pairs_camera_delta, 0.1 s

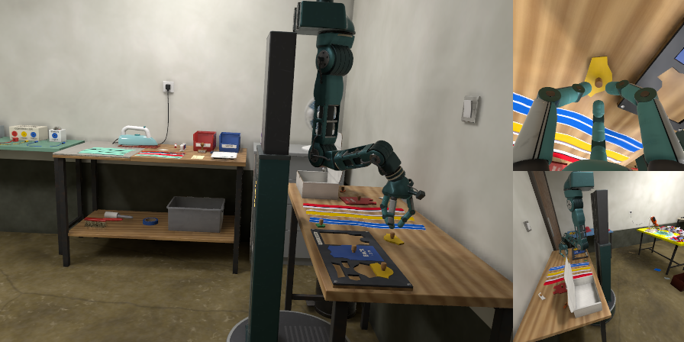R 456 172 1330, -5 98 20, -100 -6 4, 25, tips 0 -21 152, 18 10 152, -18 10 152. Base. Camera 475, 5 -98 -20

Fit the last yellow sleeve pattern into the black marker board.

position x=-1 y=+5 z=+0 rotation rx=+0.1 ry=+0.1 rz=-0.1 grip=+1 thumb thumb_x=+0 thumb_y=+0 thumb_z=+0 index index_x=+0 index_y=+0 index_z=+0 middle middle_x=+0 middle_y=+0 middle_z=+0
